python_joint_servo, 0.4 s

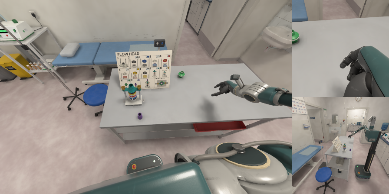R joints 36 106 -74 100 59 -9 85, 413 -557 1004, 33 32 -89, 69 -72 0, 44, tips 15 7 124, 15 87 126, 6 44 74, -10 40 66, -21 39 60. Torso joints 804. Base. Head -13 55. Camera 121 -23 1514, 56 -12 -82, -22 -98 0
arm.servo_j([0.630, 1.857, -1.300, 1.753, 1.036, -0.164, 1.488])
arm.gripper.move(0.044)
arm.move_thumb(0.015, 0.007, 0.124)
arm.move_index(0.015, 0.087, 0.126)
arm.move_middle(0.006, 0.044, 0.074)
arm.move_ring(-0.010, 0.040, 0.066)
arm.move_little(-0.021, 0.039, 0.060)
torso.move(0.804)
base.move(0.000, 0.000, 0.000)
head.move(-0.220, 0.965)

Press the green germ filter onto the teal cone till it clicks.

arm.servo_j([0.827, 1.524, -1.370, 1.513, 0.625, -0.245, 2.015])
arm.move_middle(0.006, 0.043, 0.074)
arm.move_ring(-0.010, 0.040, 0.065)
